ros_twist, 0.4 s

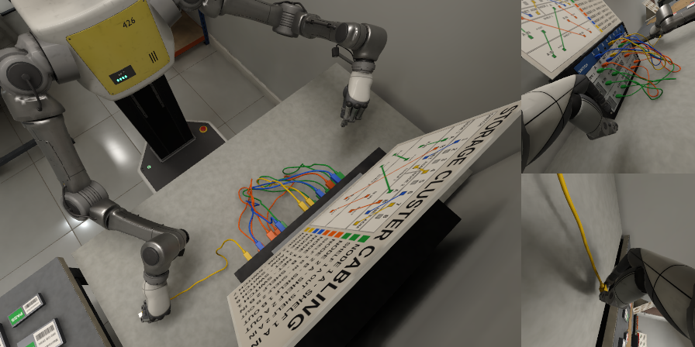R 662 -412 36, -16 -69 -71, 97 -23 0, 1, tips 16 37 135, 18 62 137, 7 48 70, -11 45 62. L 621 420 192, 13 -21 -97, -66 71 -25, 14, tips 15 -29 134, 17 -71 136, 7 -47 80, -11 -43 71. Base. Camera 828 -102 941, -29 24 -93, 65 76 -1

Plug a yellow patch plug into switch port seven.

right_twist: {linear: {x: 0.001, y: 0.042, z: 0.081}, angular: {x: 0.00, y: 0.00, z: 0.20}}
right_gripper: {position: 0.000}
right_thumb: {thumb_x: 0.002, thumb_y: 0.011, thumb_z: -0.004}
right_index: {index_x: 0.000, index_y: -0.008, index_z: -0.007}
right_middle: {middle_x: 0.000, middle_y: 0.002, middle_z: -0.002}
right_ring: {ring_x: 0.000, ring_y: 0.003, ring_z: -0.002}
left_twist: {linear: {x: 0.000, y: 0.000, z: 0.000}, angular: {x: 0.00, y: 0.00, z: 0.00}}
left_gripper: {position: 0.013}
left_thumb: {thumb_x: 0.000, thumb_y: 0.000, thumb_z: 0.000}
left_index: {index_x: 0.000, index_y: 0.000, index_z: 0.000}
left_middle: {middle_x: 0.000, middle_y: 0.000, middle_z: 0.000}
left_ring: {ring_x: 0.000, ring_y: 0.000, ring_z: 0.000}
cmd_vel: {linear: {x: 0.000, y: 0.000}, angular: {z: 0.000}}
